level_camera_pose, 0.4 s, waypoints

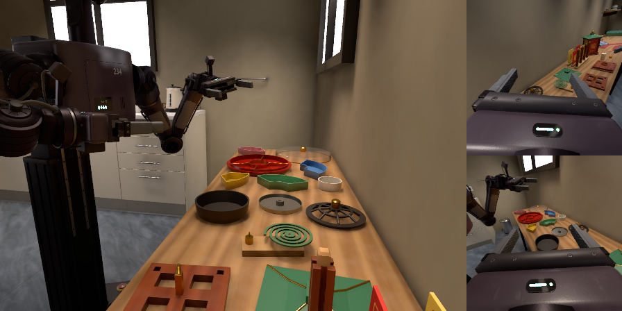R -191 78 571, 62 9 78, 79 -2 -62, 110. L 4 12 927, 55 8 -83, -82 23 -52, 110. Base. Camera 363, 0 24 97, 100 0 0
R452520393562509578579498438110 L501503482555508417418523448110 B500500500

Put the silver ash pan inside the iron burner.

R453521390562509578579499438110 L502503479555509417418523448110 B534457500
